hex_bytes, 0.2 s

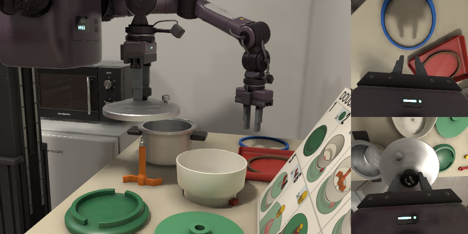R -78 133 792, 0 100 0, -19 0 -98, 47. L 247 274 1041, 1 100 0, 65 -1 -76, 30. Base. Camera 357, 0 23 97, 100 -2 0

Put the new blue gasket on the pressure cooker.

8027FA800800800800A9C96263E7FE7FF80261FBA8800800800
